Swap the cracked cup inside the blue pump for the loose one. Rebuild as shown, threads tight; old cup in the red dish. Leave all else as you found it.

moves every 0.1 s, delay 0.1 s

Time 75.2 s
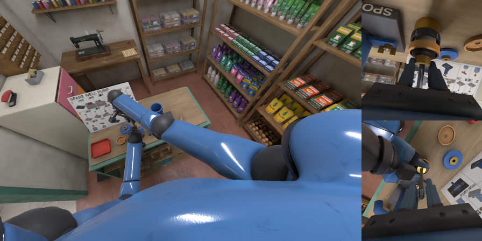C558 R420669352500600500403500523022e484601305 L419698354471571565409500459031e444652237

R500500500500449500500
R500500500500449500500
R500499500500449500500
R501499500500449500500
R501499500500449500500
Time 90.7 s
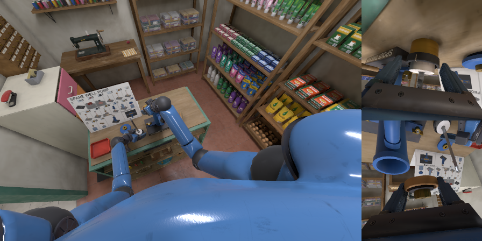C558 R448650365445571544438500422067e526644284 L421711354526571566407500537086e438650245

hold
hold
hold
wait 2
L500491499
L500482499
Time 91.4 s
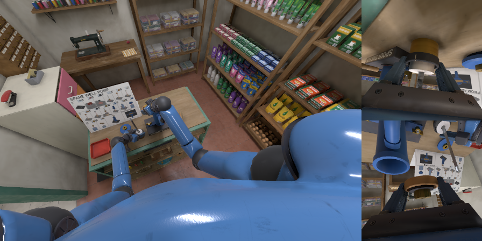C558 R448650365445571544438500422067e526644284 L421710354526571566407500537066e438650245

L500474500
L500468500
L500463499
L500460500
L500454500
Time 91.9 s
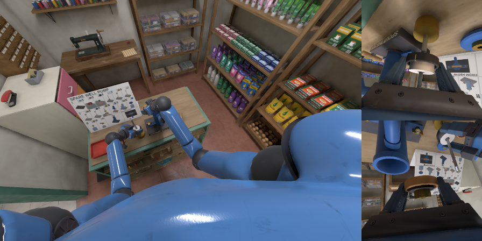C558 R448650365445571544438500422067e526644284 L421694354526571566407500537066e439651243

L500449500
L500447500
L500447501
L500449501
L500452500
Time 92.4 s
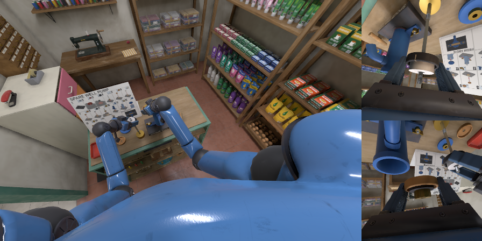C558 R447650365445571544438500422067e526644284 L421666354526571566407500537066e438650246

L500463500
L501476500
L501488500
hold
L500499500
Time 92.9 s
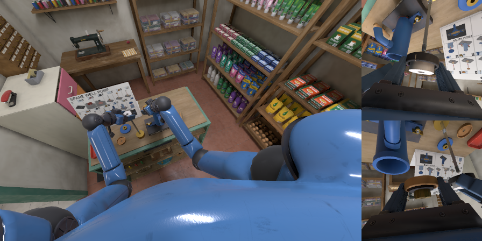C558 R448650365445571544438500422067e526644284 L421651354526571566407500537066e435648252

hold
L499499499500499500500
L493500497500498500500
L485500493500496500500
L472501488500492500500
L460502483500489500500
L454506481500488500500
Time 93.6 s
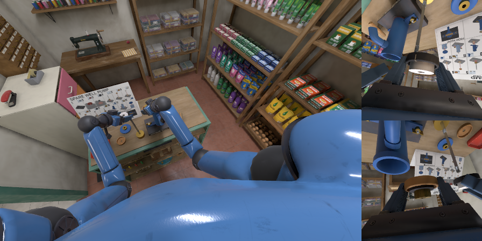C558 R447650365445571544438500422067e526644284 L414652352522571567405500531066e434649250

L452510480500487500500
L454516481500487500500
L456523482500487500500
L459528483500488501500
L462532484500489501500
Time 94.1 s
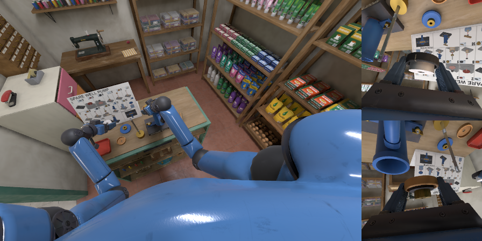C558 R448650365445571544438500422067e526644284 L388659341506571571400501507066e433650244

L464535485500489501500
L465537485500489501500
L466537485500490500500
L466537485499490500500
L465537485499489501500
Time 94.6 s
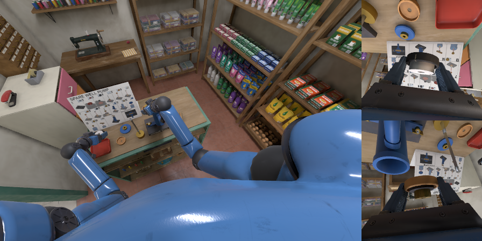C558 R448650365445571544438500422067e526644284 L368679333492570570401501487066e433650240

L466537486500490501500
L472539488500492500500
L480539491500494500500
L489531495500496501500
L496520498
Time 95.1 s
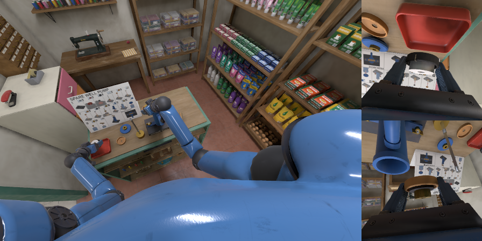C558 R448650365445571544438500422067e526644284 L352700326481571568404501472066e429650241

L501509500
L501502500
hold
hold
L500506500
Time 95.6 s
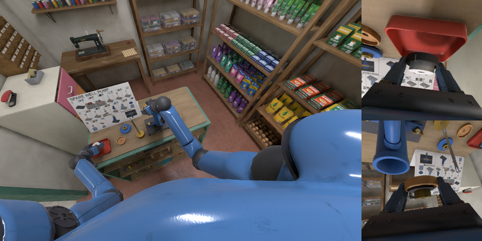C558 R447650365445571544438500422067e526644284 L351706326479571567405500470066e428649242

L500514501
L501520501
L501522501500499500500
L500517500
L500510499500500500510
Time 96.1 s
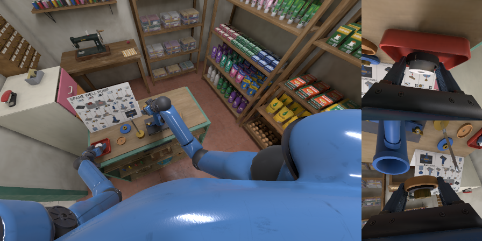C558 R448650365445571544438500422067e526644284 L351715327479571567405500470066e426649243

L500505499
hold
hold
hold
hold
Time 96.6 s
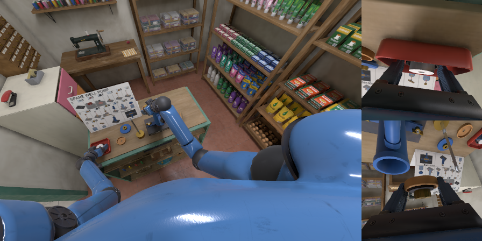C558 R447650365445571544438500422067e526644284 L350717327479571567405500470076e425648244

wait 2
L500496499
L500492500
L500490500
L501491500
L501494500
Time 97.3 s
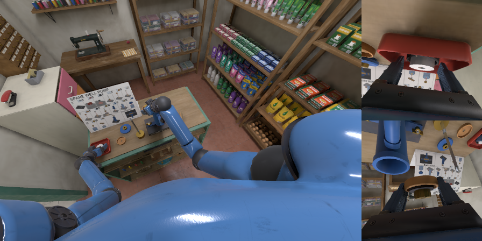C558 R448650365445571544438500422067e526644284 L351715327479571567405500470076e426649244

hold
hold
L500500499500500500460
L500500499500500500460
L500499499500500500460
L500499500
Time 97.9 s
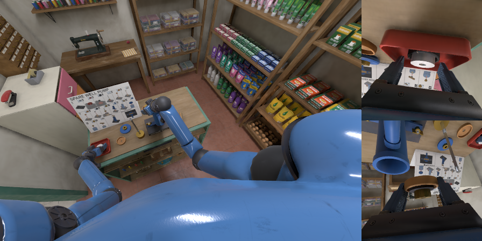C558 R448650365445571544438500422067e526644284 L351713326479571567405500470071e426649243

L500499500500500500470
hold
hold
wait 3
L500491500
L501482500
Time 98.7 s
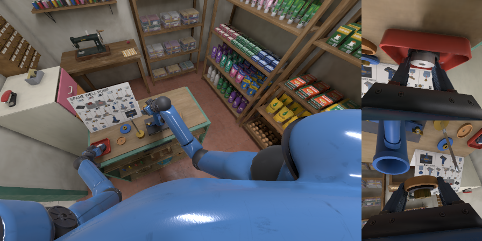C558 R448650365445571544438500422067e526644284 L351713327479571567405500470048e426649243

L505475501500501500500
L512472505500503500500
L526481512500506500500
L540493518500510500500
L548498522501512500500
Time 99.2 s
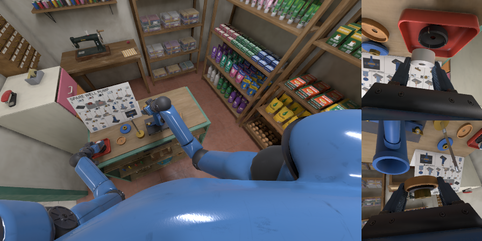C558 R448650365445571544438500422067e526644284 L357702329482571568403500474048e431650241

L550500523501512500500
L546502521500511500500
L539504517500510500500
L524508510501507499500
L511513504
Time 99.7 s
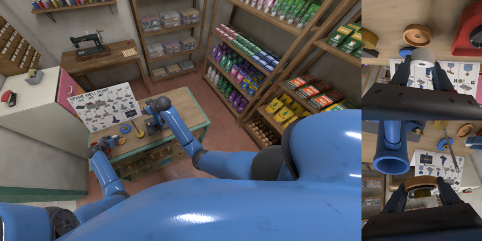C558 R447650365445571544438500422067e526644284 L382703341496571570400499495048e436651240

L503509501500501500500
hold
hold
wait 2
L500500499
L500504499
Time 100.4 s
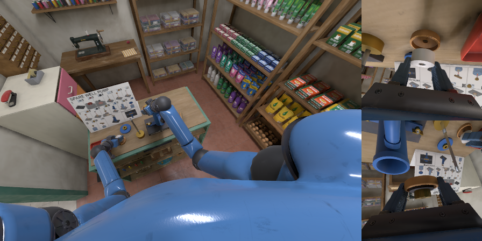C558 R448650365445571544438500422067e526644284 L385706342499571570400500498048e436651240

L500509499
L500511500
L501513499
L501512499
L500510499500500500534
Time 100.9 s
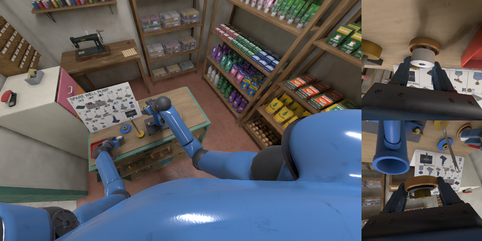C558 R448650365445571544438500422067e526644284 L385712342499571570400500498048e436651241

L500505500
hold
hold
hold
L500500499
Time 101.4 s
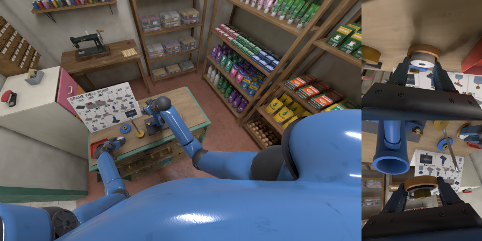C558 R448650365445571544438500422067e526644284 L385714342499571570400500498060e435650242

hold
hold
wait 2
L501503500
L501506500
L500506500
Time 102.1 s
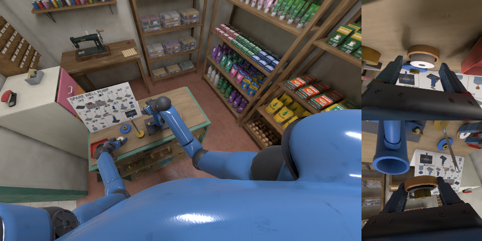C558 R448650365445571544438500422067e526644284 L385715342499571570400500498082e435650242

L500506500
hold
hold
hold
L500500499500500500470
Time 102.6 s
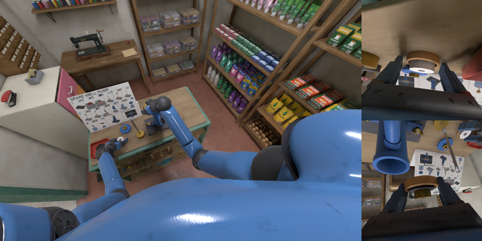C558 R448650365445571544438500422067e526644284 L385718342499571570400500498082e435650243

hold
hold
hold
hold
hold
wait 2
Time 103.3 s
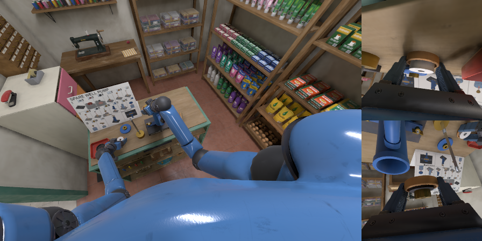C558 R448650365445571544438500422067e526644284 L385718342499571570400500498067e434650243

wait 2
L500493500
L501485500
L502474500
L503463501500502500500
L507454502501505500500
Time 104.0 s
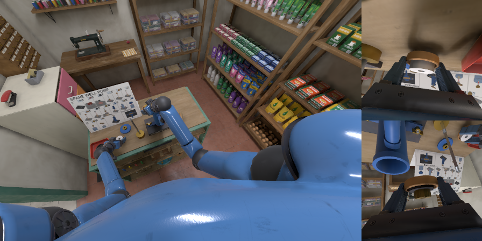C558 R448650365445571544438500422067e526644284 L385711342498571570400500498067e436651241

L511451504501508500500
L514450505500510500500
L515449505500511500500
L515449505500511499500
L515450506500511499500
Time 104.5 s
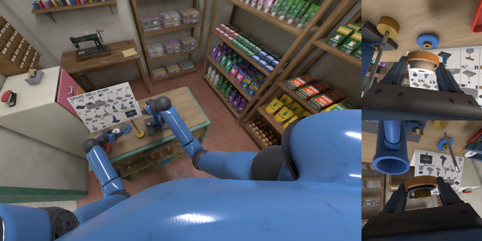C558 R448650365445571544438500422067e526644284 L391685344508571570401499512067e436651241

L516449506500511500500
L516450506500511500500
L521454507500510499500
L527460509501509499500
L536472512501506500500
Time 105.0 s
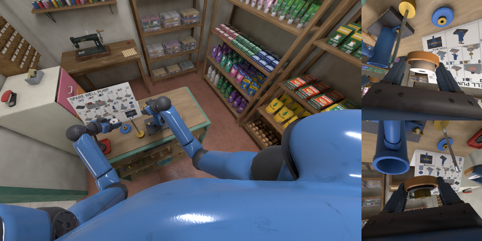C558 R448650365445571544438500422067e526644284 L400658347522571567405500531067e431649249

L542484514500503500500
R501498499 L538494513
L530501510
L517506505
L507509502
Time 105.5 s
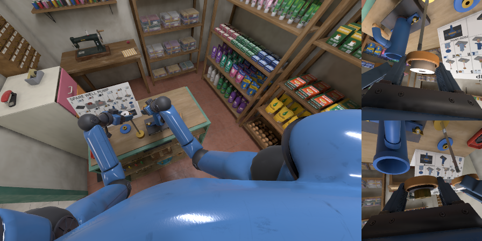C558 R447650365445571544438500422067e526644284 L419651354526571565407500537067e434648252

L502507500
hold
hold
hold
L501499499
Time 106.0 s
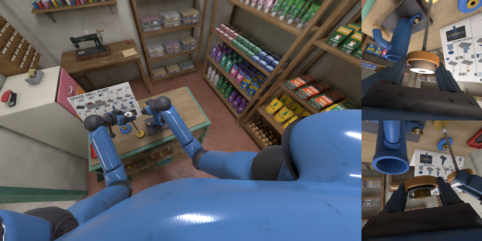C558 R448650365445571544438500422067e526644284 L421654354526571566407500537067e436649251

L501500498
L500504498
R500499499 L500507499
L500509500
L500511500
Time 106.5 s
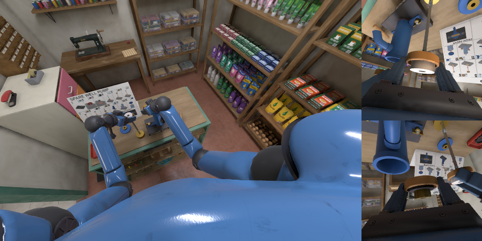C558 R448650365445571544438500422067e526644284 L421655354526571566407500537067e436649250

L500511500
L500511500
L500510500
L500508499
L500504499
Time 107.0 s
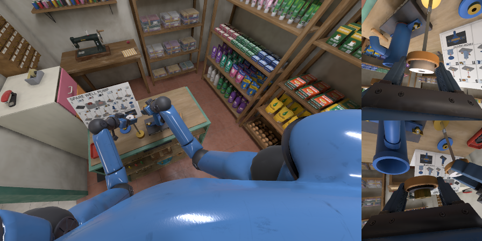C558 R447650365445571544438500422067e526644284 L421662354526571565407500537067e437650248

hold
hold
L501507500
L501515500
L500526499
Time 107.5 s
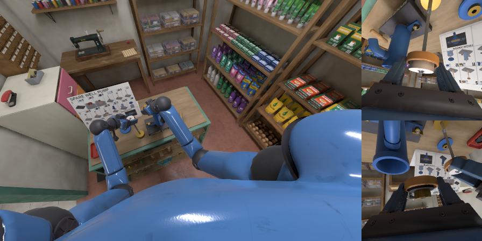C558 R447650365445571544438500422067e526644284 L421664354526571566407500537067e437650247

L500535499
L500539499
L500539499
L500540498
L500540499
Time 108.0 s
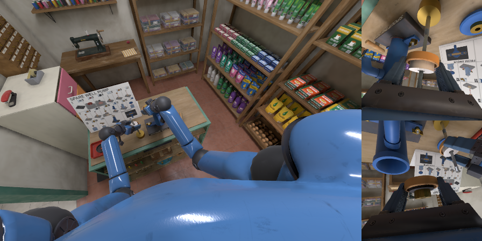C558 R448650365445571544438500422067e526644284 L421683354526571566407500537067e439651243

L500539499
L500538499
L501532499
L500525499
L500517499
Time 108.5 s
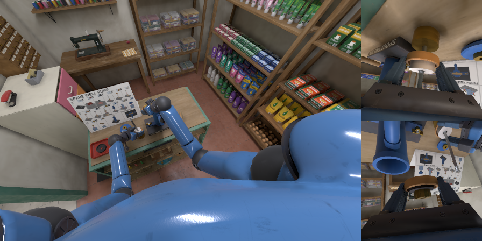C558 R448650365445571544438500422067e526644284 L421705354526571566407500537067e439651244

L500510499
L500504499
hold
hold
L501500500500500500519
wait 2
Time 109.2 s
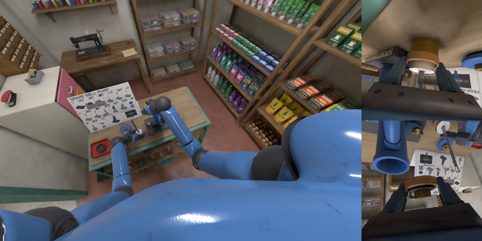C558 R447650365445571544438500422067e526644284 L421710354526571566407500536067e438650245

L500499499
hold
hold
R499499499 L500500498
R494499497 L497499492
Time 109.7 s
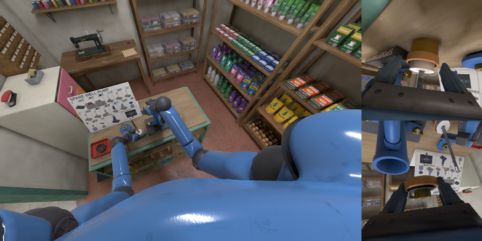C558 R447650365445571544438500422067e526644284 L421710354526571566407500537086e438650244

R487499494500498500500 L493498483
R476500489500497500500 L488497469
R465501485500496500500 L484495458
R459501482501495500500 L482493453
R458501482501495500500 L482492455
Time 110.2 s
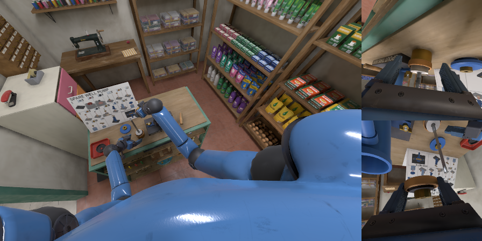C558 R435651360443571541442500419067e521642285 L415709339526571566407500536086e442652235

R462503484500495500500 L486493465
R470505487500496501500 L492496478
R482509492500497501500 L497498491
R493510497
R499506499 L500500500
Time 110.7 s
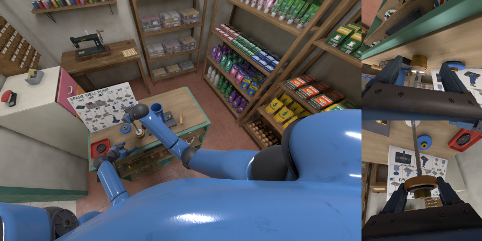C558 R418654353440571537448500415067e513639285 L410706325526571566407500536086e447652228

hold
hold
hold
R501499500
hold
